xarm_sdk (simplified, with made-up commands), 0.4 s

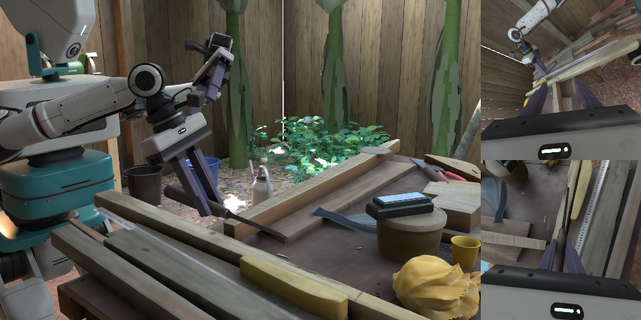R 646 15 121, 32 24 -92, 9 -97 -22, 24. L 383 237 257, 47 -71 -53, -78 -5 -62, 68. Camera 1293 -556 449, -68 69 -27, 72 70 -3
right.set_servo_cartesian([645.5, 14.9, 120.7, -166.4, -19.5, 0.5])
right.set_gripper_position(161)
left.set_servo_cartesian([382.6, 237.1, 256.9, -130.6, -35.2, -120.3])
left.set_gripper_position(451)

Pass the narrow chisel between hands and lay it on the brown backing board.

right.set_servo_cartesian([615.9, 47.1, 133.0, -154.7, -15.7, 7.4])
right.set_gripper_position(0)
left.set_servo_cartesian([421.7, 173.6, 248.1, -132.1, -22.0, -128.2])
left.set_gripper_position(382)
